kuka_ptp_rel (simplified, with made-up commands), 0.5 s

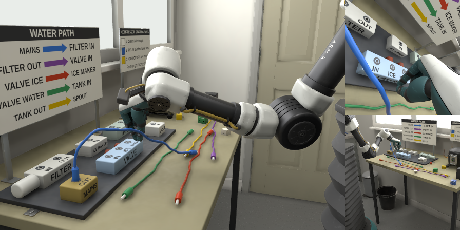R joints 15 16 97 -24 -92 40, 449 -435 93, -15 -21 -97, 63 -78 7, 0, tips 14 41 124, 17 52 126, 7 43 69, -10 40 61, -21 40 55. Torso joints 419. Base. Camera 507 324 353, -19 -95 -26, -98 19 0

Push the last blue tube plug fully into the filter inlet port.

PTP_REL {A1 -4.57, A2 0.82, A3 2.32, A4 -7.11, A5 -4.84, A6 -8.98}
GRIP(11.7)
SET_thumb({thumb_x -0.7, thumb_y -16.6, thumb_z 1.0})
SET_index({index_x -2.6, index_y 18.0, index_z 0.7})
SET_middle({middle_x 0.0, middle_y -0.1, middle_z 4.5})
SET_ring({ring_x 0.2, ring_y -0.1, ring_z 2.7})
SET_little({little_x -0.6, little_y 0.1, little_z 3.7})
